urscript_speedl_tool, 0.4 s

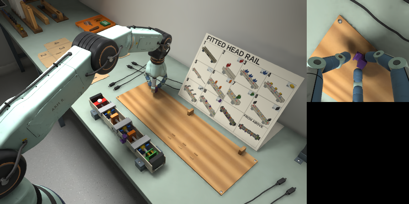R -11 723 901, -10 99 9, 77 13 -62, 31, tips 0 -23 147, 20 12 146, -20 12 146. Base. Camera 752, -1 67 74, 100 2 0

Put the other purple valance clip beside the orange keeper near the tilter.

speedl(in_tool([0.000, 0.000, 0.000, 0.00, 0.00, 0.00]), a=5)
rq_move(221)
set_thumb([0.000, 0.017, 0.000])
set_index([-0.015, -0.009, 0.000])
set_middle([0.014, -0.010, 0.000])
set_base([0.000, 0.000, 0.000])
